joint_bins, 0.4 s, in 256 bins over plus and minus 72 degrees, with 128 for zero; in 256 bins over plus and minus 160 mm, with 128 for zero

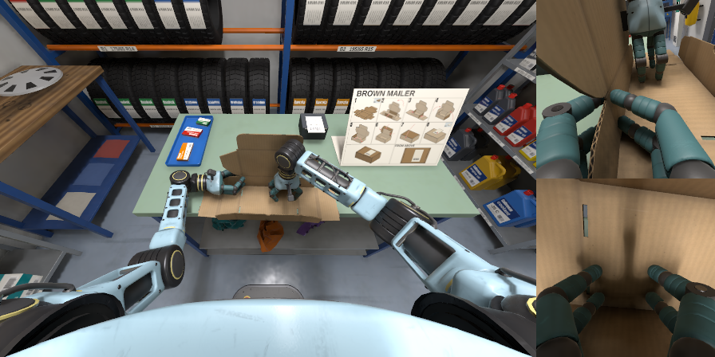R joints 44 17 -59 85 45 -97 -42, 464 -63 897, 0 0 -100, -9 100 0, 50, tips 19 -34 131, 19 33 131, -19 33 130, -19 -35 131. L joints 19 1 13 61 76 -93 -20, 502 92 921, 11 -98 -18, -98 -8 -17, 0, tips 19 -9 122, 19 -22 129, -19 -16 128, -19 -3 126. Torso joints 800. Base. Head 0 55. Camera 122 0 1490, 57 0 -82, 0 -100 0

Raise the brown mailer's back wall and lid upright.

128 128 128 127 128 128 128 123 128 128 128 128 128 128 128 128 128 128 128 128 128 129 126 129 125 130 129 0 128 128 128 128 128 128 128 128 129 128 128 128 128 128 128 128 128 128
